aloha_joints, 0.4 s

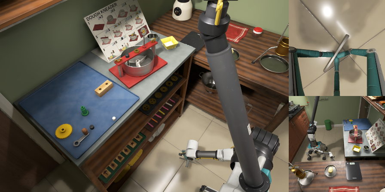R joints 24 22 -28 68 20 -55 91, 447 -312 36, 0 0 -100, 32 -95 0, 6, tips 0 -16 166, 6 3 167, -5 3 167. Torso joints 42. Base. Camera 287 346 1677, 42 -47 -78, -78 -63 -5
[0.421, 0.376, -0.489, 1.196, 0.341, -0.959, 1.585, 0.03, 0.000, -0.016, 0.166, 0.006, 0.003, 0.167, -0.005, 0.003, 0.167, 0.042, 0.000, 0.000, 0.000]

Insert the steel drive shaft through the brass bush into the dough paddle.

[0.349, 0.448, -0.431, 1.474, 0.354, -1.147, 1.619, 0.00, 0.000, -0.014, 0.165, 0.001, 0.001, 0.165, 0.000, 0.000, 0.164, 0.042, 0.000, 0.000, 0.000]
